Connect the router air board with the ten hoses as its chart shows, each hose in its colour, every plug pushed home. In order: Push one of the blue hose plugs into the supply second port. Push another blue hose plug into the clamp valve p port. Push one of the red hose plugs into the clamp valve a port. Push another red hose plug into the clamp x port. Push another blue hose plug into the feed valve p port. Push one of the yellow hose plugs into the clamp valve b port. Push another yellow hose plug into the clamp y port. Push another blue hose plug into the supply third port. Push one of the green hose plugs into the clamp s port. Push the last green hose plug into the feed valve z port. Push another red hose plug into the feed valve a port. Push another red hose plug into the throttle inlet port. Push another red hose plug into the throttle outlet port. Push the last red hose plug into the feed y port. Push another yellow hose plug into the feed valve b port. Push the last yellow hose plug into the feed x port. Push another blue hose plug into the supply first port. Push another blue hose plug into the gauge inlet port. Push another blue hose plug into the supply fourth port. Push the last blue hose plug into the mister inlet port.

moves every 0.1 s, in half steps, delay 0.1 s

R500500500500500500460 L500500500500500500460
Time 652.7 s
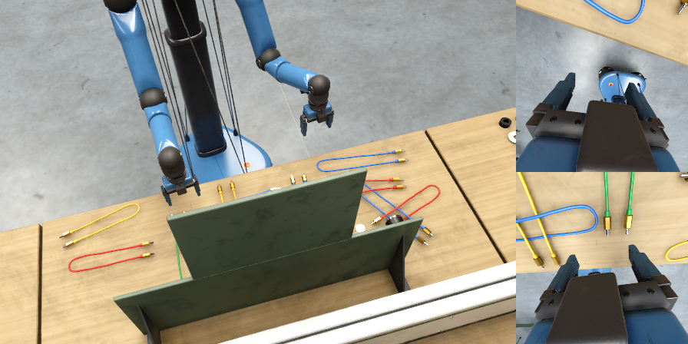C555 R417849469500600500407500464094e391803544 L538850543500600500407500464094e494814605

R492498506500500500460 L503498509498500499460
R477498514498502499460 L507496525497498497460
R454496528494502500500 L513494552494496494460
R431494542492504500500 L521490582492494493465
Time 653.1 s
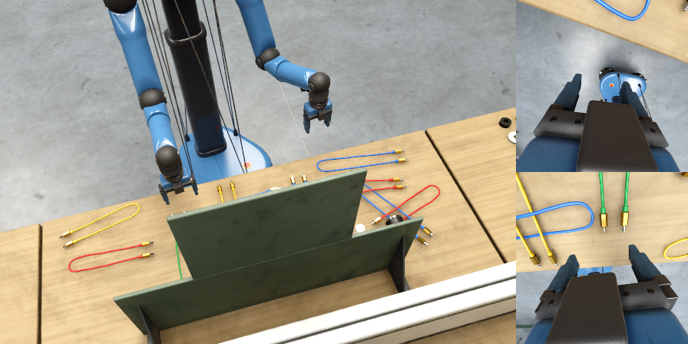C555 R413849471500600499406500465094e389804545 L539849546502600498407501463066e493815607

R413492551492506500500 L528488601490492493500
R406492555492506500500 L530488607488492490500
R403494556491506501500 L531490610488492490500
R404494554491506501460 L534490609488490490500
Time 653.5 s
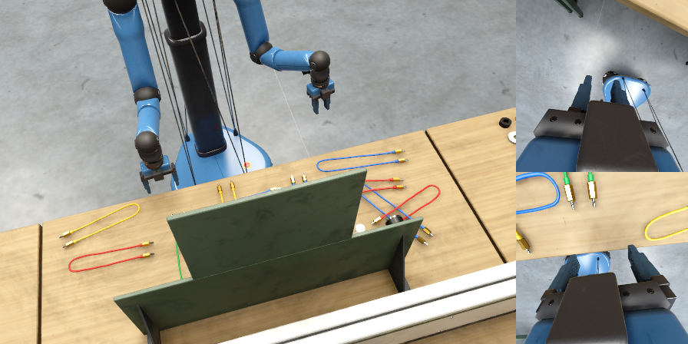C555 R394848482501600491405498469084e380814559 L545847568508599490409503458038e487820621

R404494552492506500461 L534490609488490490500
R404494554492506500500 L534490609490492491500
R404494554489504501500 L530488606490492493500
R404494554489504501500 L529488603488492492500
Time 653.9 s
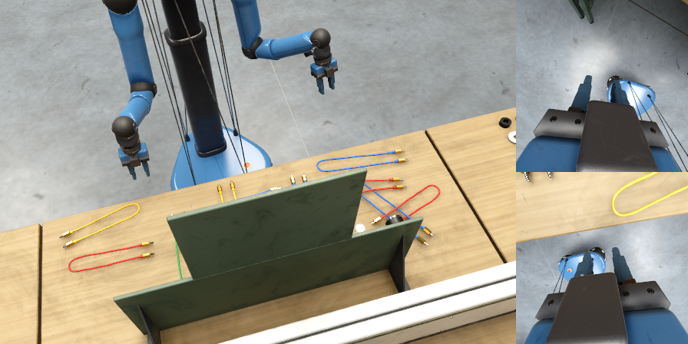C555 R373846494501599484404496473038e373819575 L552844592515597481413505451038e478822632

R404492554492506500500 L524492585492494493500
R404492554492506500500 L518496558495496494500
R404494554492506500500 L512498529
R404496552492506500500 L505500510501498498500
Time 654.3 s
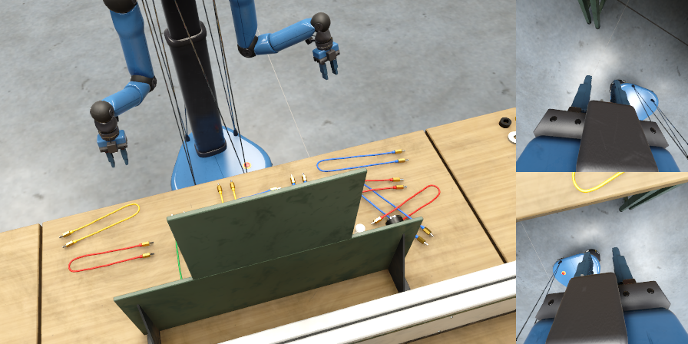C555 R352844506501597477403496477038e370821588 L557843608521595476415505448038e474822635

R405494550492506500500 L502500501500498500500
R408494549489506501500
R424496542491504501500
R449496528496504501500
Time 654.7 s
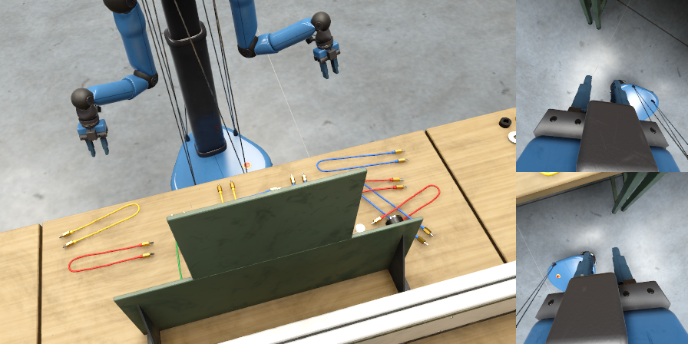C555 R332843517501595469402495481038e371822595 L557843609521595476415505447038e474822635

R473498515
L500500500
hold
hold
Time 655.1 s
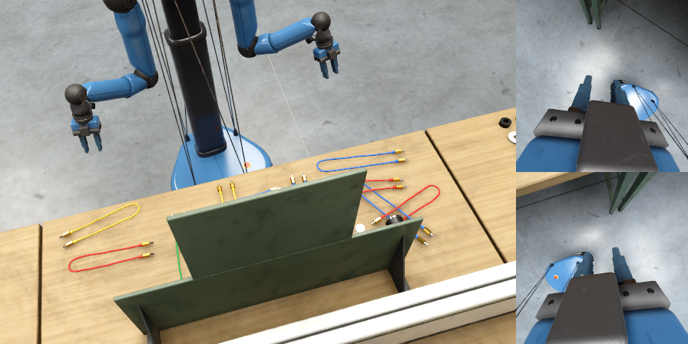C555 R327843520500595468402495483038e371822595 L557843609521595476415505447038e474822635

hold
R499494502 L500494500
R499480502e498482499 L500480500e500482500
R498464499e500464500 L500464500e500464500
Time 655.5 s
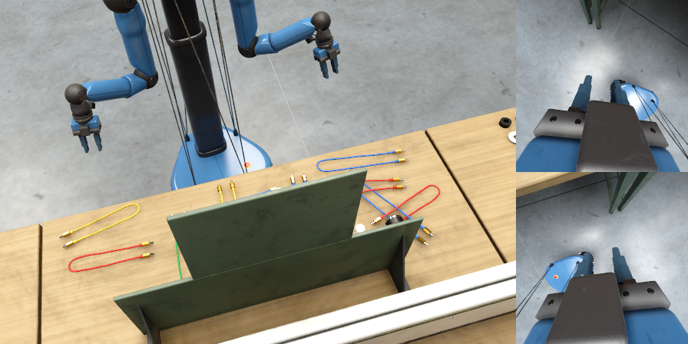C555 R327841520500595468402495483038e371820595 L557841609521595476415505447038e474820635

R499454498e499456498 L500454500e500456500
R500454500e499458498 L500454500e502458501
R500458500e500460500 L500458500e500460500
R500472500e503464503 L500472500e496464501
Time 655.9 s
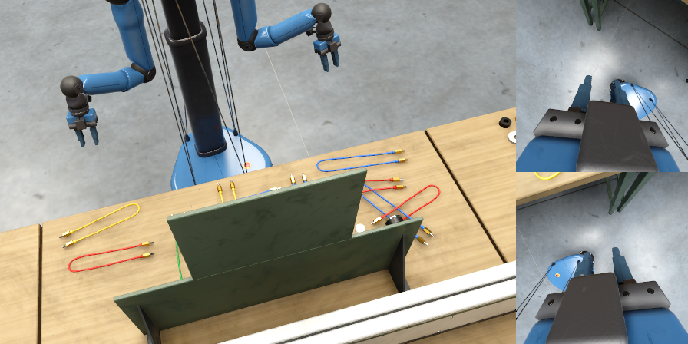C555 R327832520500595468402494483038e371813595 L557832609521595476415505447038e475813635

hold
hold
hold
hold
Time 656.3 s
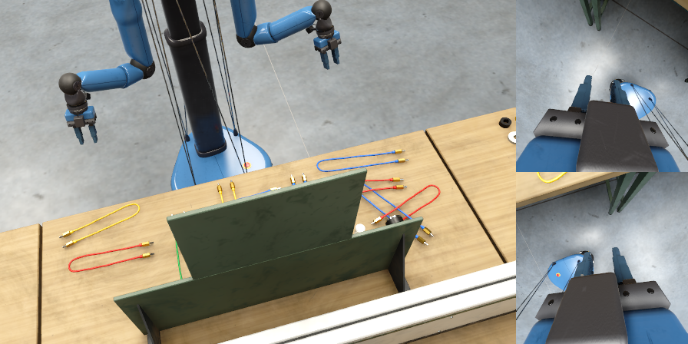C555 R327830520500595468402494483038e371809595 L557830609521595476415505447038e474809635

hold
hold
B503502500
B507505499
B511507498
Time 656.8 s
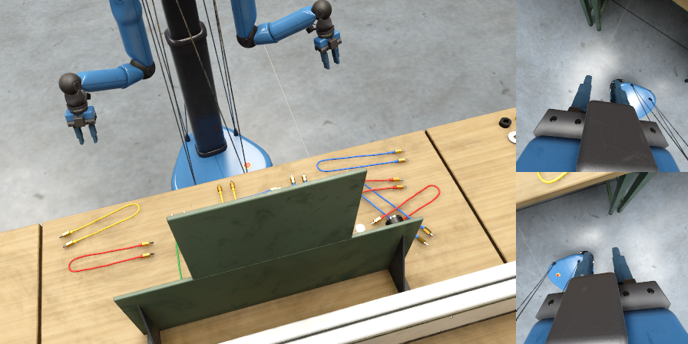C555 R327830520500595468402495483038e372809595 L558829608521595476415505447038e474809634

B515510497
B520513496
B523515496
B526517496
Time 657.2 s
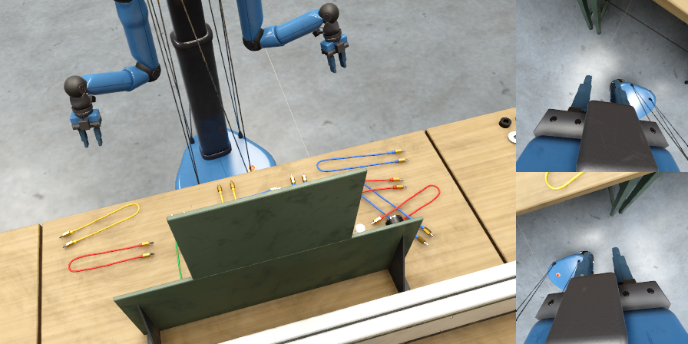C555 R334830516500595468401495484038e378809591 L565829602521595476415505448038e481809629

B529519495
B533521494
B535523493
B537525493
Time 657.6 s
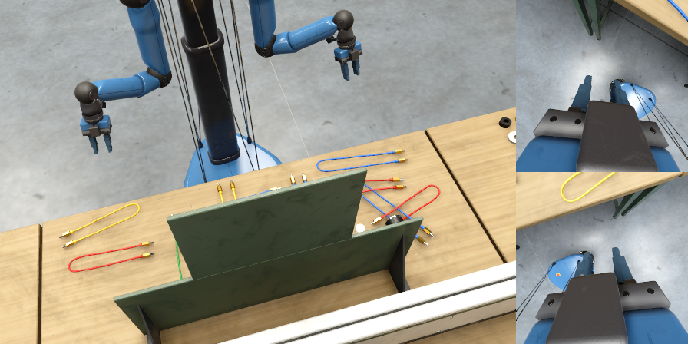C555 R345829507500595468401495485038e389809582 L577829590520595475414505449038e493809619

B539526493
B541526493
B542527493
B543528493
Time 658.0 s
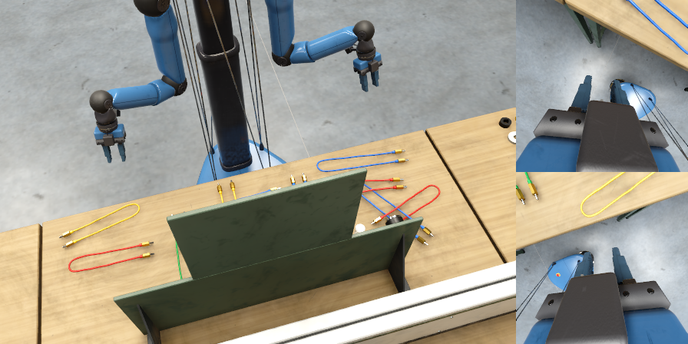C555 R359829497499595468401494487038e405809571 L593830574520595475413505451038e509809606

B543528492
B542527492
B542527493
B541526493
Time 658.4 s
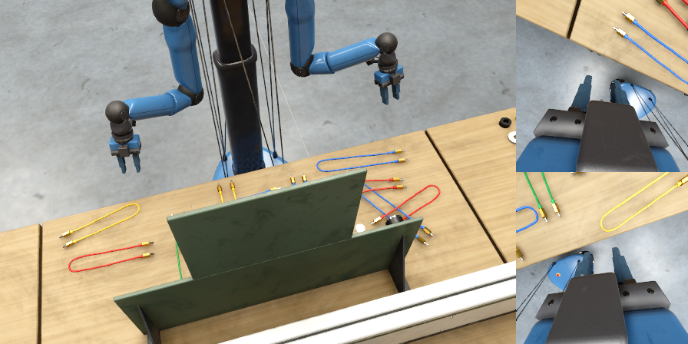C555 R374830484498595468401494490038e422809558 L610830556519595475412505453038e527809590

B539525493
B537524493
B535523494
B532521494
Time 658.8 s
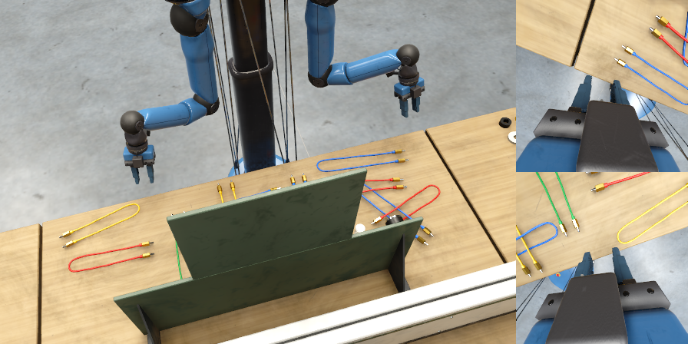C555 R387830473497595468400494492038e437809545 L625830540518595474411505455038e543809575

B529519495
B526517495
B522515496
B519513497
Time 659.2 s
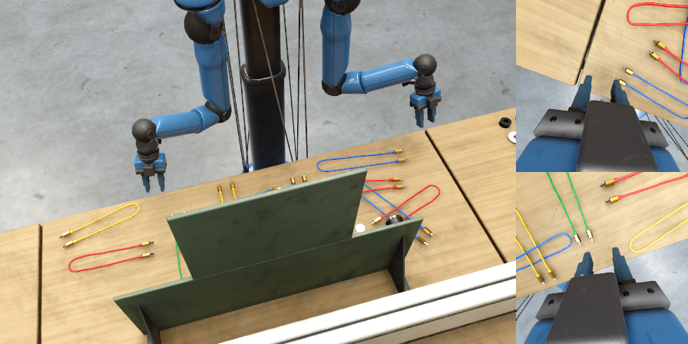C555 R397829465497595468400494493038e448809536 L636830528518595474410505457038e554809564

B515510498
B510507498
B506504499
hold
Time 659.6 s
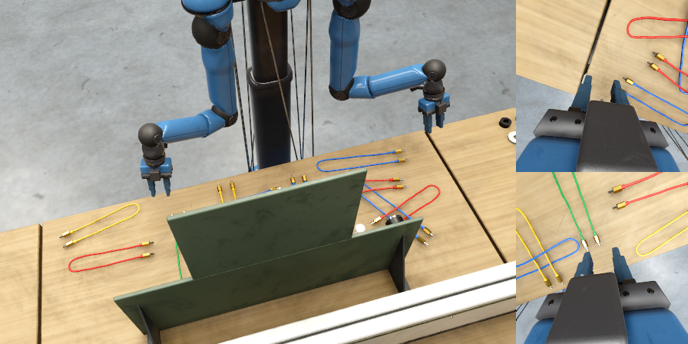C555 R402830461496595469400494494038e454809531 L641830522518595474410505457038e560809558

hold
hold
hold
hold
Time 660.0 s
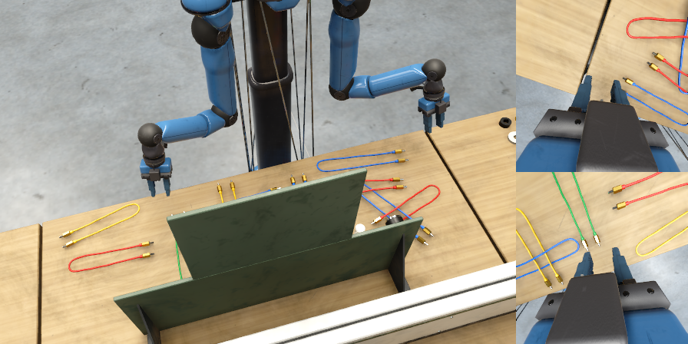C555 R401830461497595468400495494038e454809530 L640829522518595474410505457038e561809558

hold
E504506
E512519
E518528
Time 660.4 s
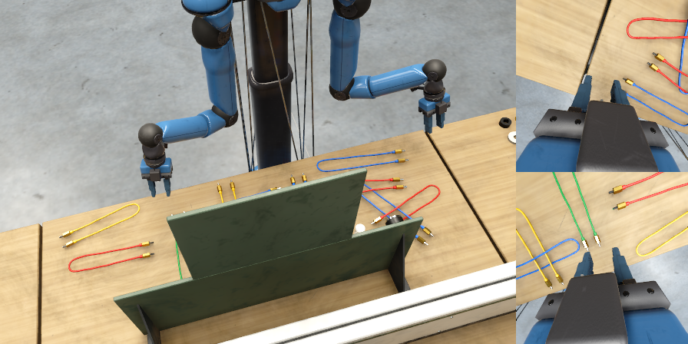C555 R402830461497595468400494494038e454809530 L641830522518595474410505457038e561809558

E515524
hold
hold
hold
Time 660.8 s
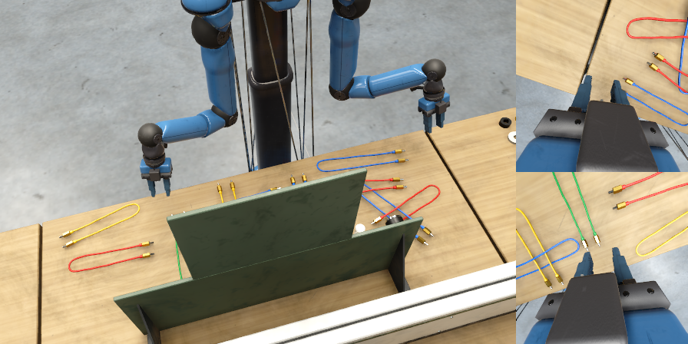C555 R402830461497595468400494494038e454809530 L640829522518595474410505457038e561809558

hold
hold
hold
L489502493502512499500
L477506484507526496500
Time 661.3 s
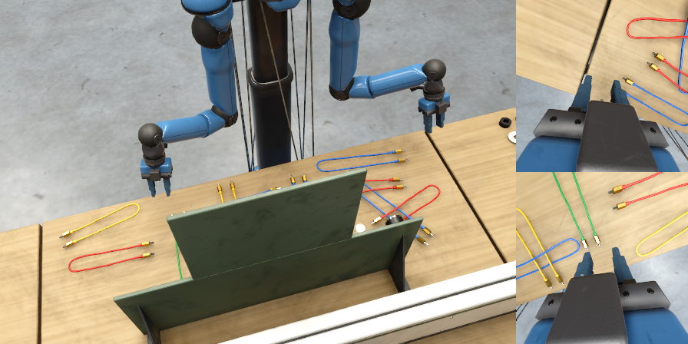C555 R402830461497595468400494494038e454809530 L640830522518595474409505458038e561809558

L460512469514546493500
L445518457519564490500
L428520452521574491500
L413520453520580493500
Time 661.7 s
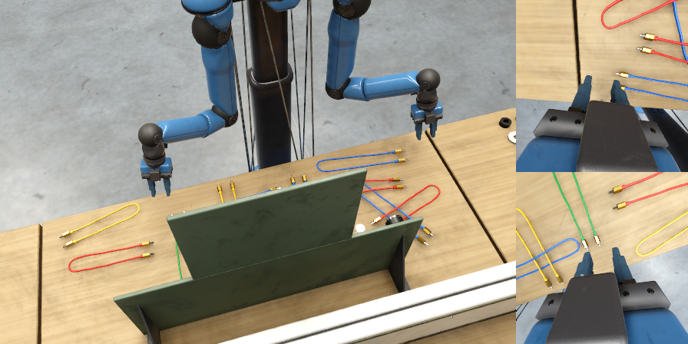C555 R402829461497595468400494494038e454809530 L630833515514597479401514497038e558809559

L410520458520582495500
L406520464517582496500
L398520472515580498500
L388520477515582500500
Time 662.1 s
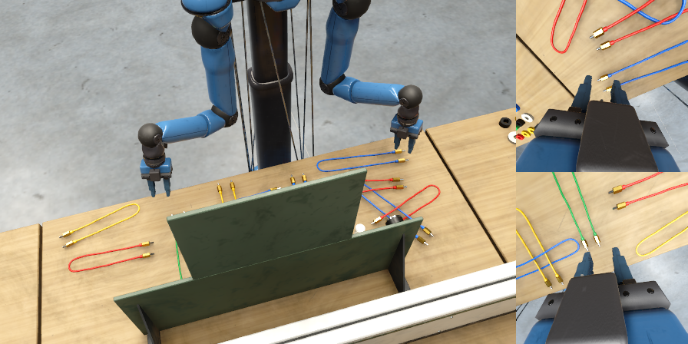C555 R402830461497595468400494494038e454809530 L610837506508599487419514558038e553808564

L387522481514582502500
L389522488514582503500
L385520497511582507500
L381520505510584509500
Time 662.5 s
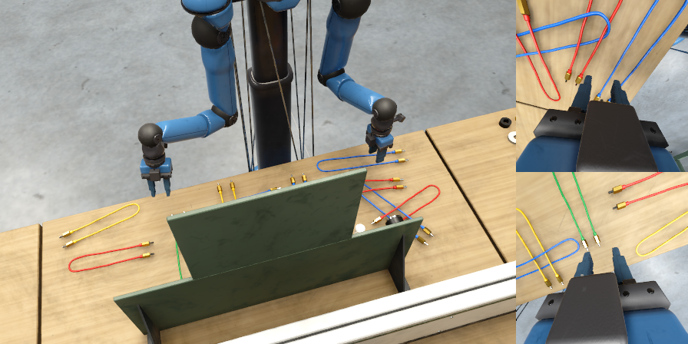C555 R402830461497595468400494494038e454809530 L585842502502600496469505595038e552807573

L381518505508584510500
L385514499507582512500
L392508487503582513500
L397502476500582515500
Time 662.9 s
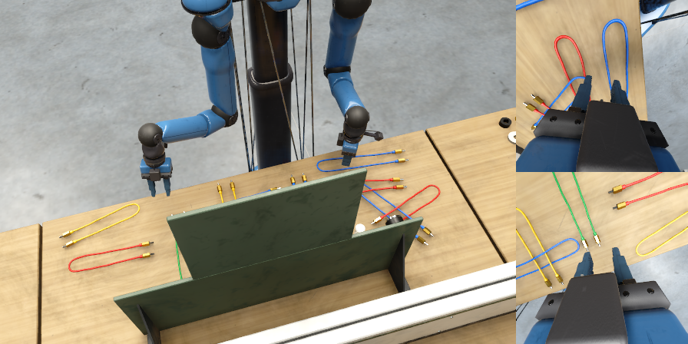C555 R402829461497595468400494494038e454809530 L560846503495600503532499595038e558806578

L397502474498582516500
L397504474497580518500
L401522475503578519500
L410538479508574517500
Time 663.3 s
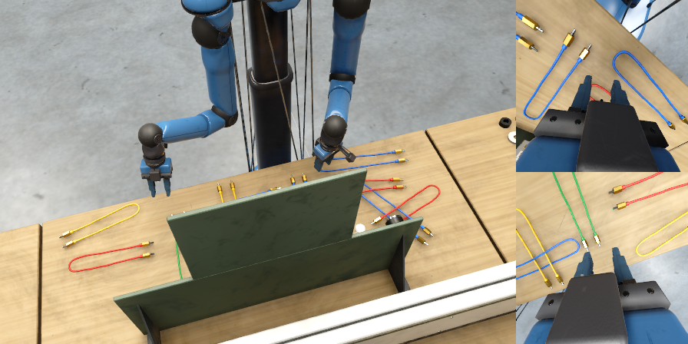C555 R402830461497595468400494494038e454809530 L538847497488599508581505558038e562808570

L434534485505554514500
L457520489501532511500
L479508493500516506500
L492502498
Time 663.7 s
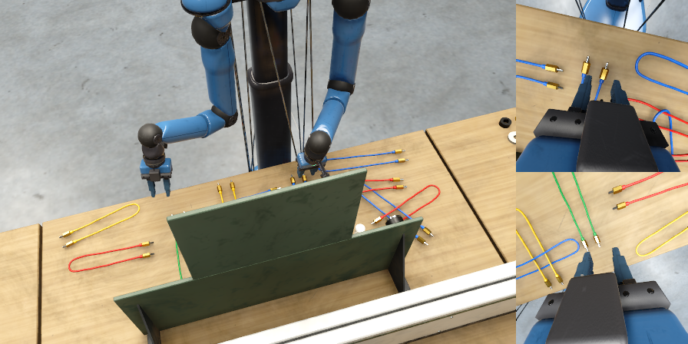C555 R402830461497595468400494494038e454809530 L525853494485597517596511526038e560809559

L498500500500500502500
hold
hold
L502510500505504497491
